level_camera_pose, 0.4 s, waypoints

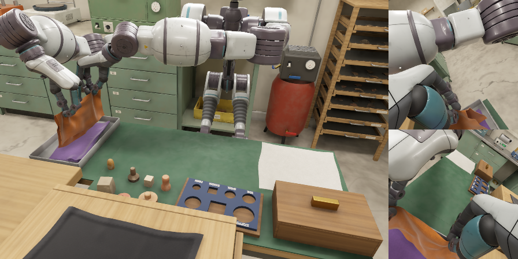R -384 407 758, -14 99 4, 96 14 -22, 0, tips 20 55 151, 29 68 154, 6 65 152. L -350 408 908, -20 98 3, 95 20 -22, 0, tips 21 -54 151, 32 -68 153, 6 -68 153. Camera 576, 1 53 85, 100 -3 0
R404602439486599504596514478000t500500500i500500500m500500500 L413602477480598503595520478000t500500500i500500500m500500500

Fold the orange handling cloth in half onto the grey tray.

R410599440485599505596516478000t506529485i500477489m501492497 L418599477t505471486i497520491m501510495
